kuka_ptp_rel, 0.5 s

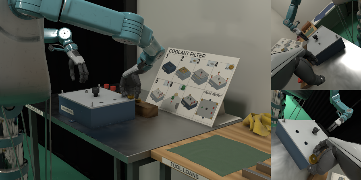R joints 75 26 -97 60 123 -59 -85, 494 -118 108, 0 1 -100, -23 97 0, 44, tips 15 17 124, 24 77 125, 6 76 125. L joints 42 50 -50 92 90 -65 -57, 439 228 123, 0 0 -100, -16 99 0, 50, tips 15 -14 124, 22 -79 125, 4 -79 125. Torso joints 418. Base. Camera -445 -1349 511, 60 76 -24, 79 -62 0

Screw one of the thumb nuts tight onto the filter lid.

R: PTP_REL {A1 -0.31, A2 -2.08, A3 0.81, A4 -3.82, A5 -0.03, A6 -5.06, A7 -5.80}
R: GRIP(44.7)
L: PTP_REL {A1 0.00, A2 -0.01, A3 0.01, A4 -0.06, A5 0.03, A6 -0.01, A7 -0.05}
L: GRIP(50.2)
